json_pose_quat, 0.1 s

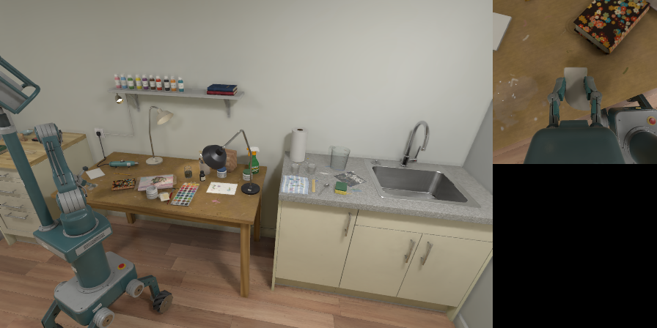R 314 337 832, 73 -2 -68, -2 -100 1, 29. Base. Camera -539 -1288 1806, 78 41 -47, 47 -88 1
{"arm": {"position": [0.314, 0.337, 0.832], "rotation": [0.007, 0.916, -0.008, 0.400], "gripper": 0.029}, "base": [0.000, 0.000, 0.000]}

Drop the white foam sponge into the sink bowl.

{"arm": {"position": [0.317, 0.334, 0.836], "rotation": [0.008, 0.917, -0.008, 0.400]}}
